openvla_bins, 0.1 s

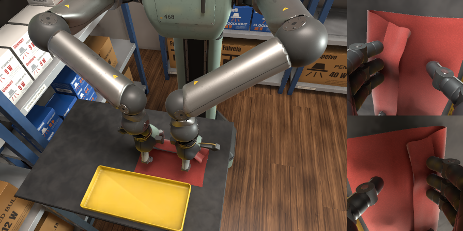R -75 120 862, 13 45 88, 25 -87 41, 53, tips 0 -36 145, 23 34 147, 0 35 147, -23 35 147. L 57 140 830, 13 47 87, -25 87 -43, 52, tips 0 36 145, 23 -35 147, 0 -34 147, -23 -34 147. Base. Camera 796, -8 -61 -79

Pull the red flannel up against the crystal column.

127 133 127 126 127 129 111 128 128 128 128 128 128 128 128 128 128 128 128 127 133 127 127 129 128 109 128 128 128 128 128 128 128 128 128 128 128 128 128 128 128
